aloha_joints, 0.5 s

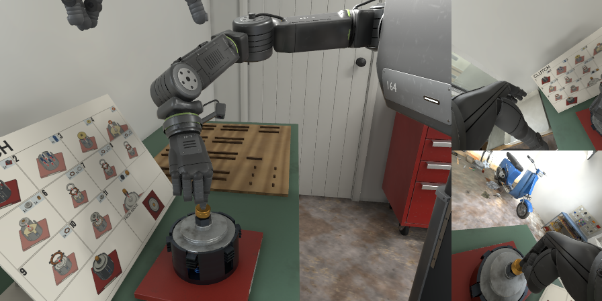R joints 88 11 -103 71 125 -52 -59, 504 88 135, 0 1 -100, -25 97 1, 0, tips 18 37 67, 14 41 105, 5 36 63, -8 33 56, -18 33 50. L joints 144 47 -124 101 98 -67 49, 535 225 420, 0 0 -100, -100 0 0, 81, tips 13 10 103, 18 -89 104, 3 -90 105, -11 -90 102, -24 -88 86. Torso joints 792. Base. Camera 478 526 410, -4 -92 -38, -100 5 -3
[2.517, 0.825, -2.170, 1.771, 1.707, -1.169, 0.857, 1.00, 0.013, 0.010, 0.103, 0.018, -0.089, 0.104, 0.003, -0.090, 0.105, -0.011, -0.090, 0.102, -0.024, -0.088, 0.086, 1.542, 0.188, -1.806, 1.248, 2.186, -0.904, -1.026, 0.00, 0.018, 0.037, 0.067, 0.014, 0.041, 0.105, 0.005, 0.036, 0.063, -0.008, 0.033, 0.056, -0.018, 0.033, 0.050, 0.792, 0.000, 0.000, 0.000]

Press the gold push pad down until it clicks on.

[2.526, 0.833, -2.170, 1.780, 1.708, -1.174, 0.858, 1.00, 0.013, 0.010, 0.103, 0.018, -0.089, 0.104, 0.003, -0.090, 0.105, -0.011, -0.090, 0.102, -0.024, -0.088, 0.086, 1.608, 0.184, -1.820, 1.281, 2.206, -0.917, -0.981, 0.00, 0.018, 0.037, 0.068, 0.014, 0.042, 0.105, 0.005, 0.036, 0.063, -0.009, 0.034, 0.056, -0.018, 0.033, 0.050, 0.792, 0.000, 0.000, -0.001]
